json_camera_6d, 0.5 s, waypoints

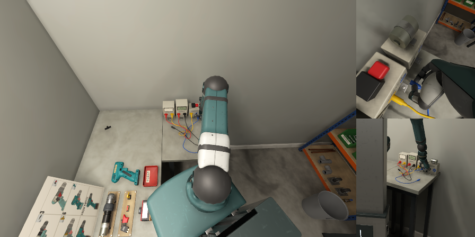R 149 -7 1155, -56 22 79, 81 33 48, 0, tips 17 36 106, 19 56 108, 7 45 63. Base. Camera 950, 0 -60 -80
{"arm": {"position": [0.149, -0.007, 1.155], "rotation": [0.154, -0.917, 0.367, 0.811, 0.330, 0.483], "gripper": 0.000, "thumb": [0.017, 0.036, 0.106], "index": [0.019, 0.056, 0.108], "middle": [0.007, 0.045, 0.063]}, "base": [0.000, 0.000, 0.000]}

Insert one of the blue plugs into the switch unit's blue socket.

{"arm": {"position": [0.149, -0.009, 1.157], "rotation": [0.142, -0.910, 0.389, 0.811, 0.332, 0.481], "gripper": 0.000, "thumb": [0.020, 0.057, 0.091], "index": [0.023, 0.035, 0.092], "middle": [0.007, 0.045, 0.063]}, "base": [0.000, 0.000, 0.000]}
